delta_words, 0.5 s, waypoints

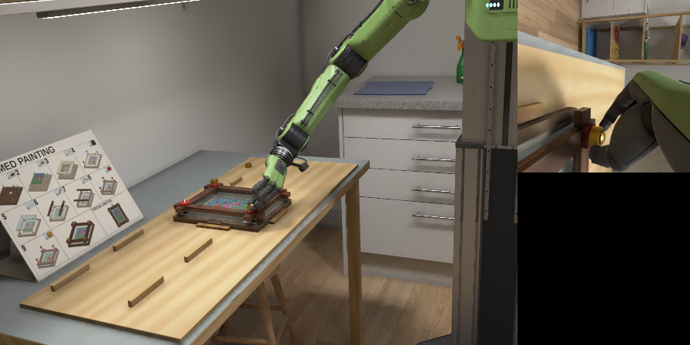R -57 568 1525, -75 66 -11, 14 0 -99, 11, tips 15 28 124, 15 66 126, 6 43 74, -10 40 66. Base. Camera 648, -2 30 95, 100 7 0

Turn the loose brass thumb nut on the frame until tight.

R left 3 up 1 near 2 tipnear 4 cw 39 tipright 16 close 11t502517495i502483495m500500495r500500495 B500500500
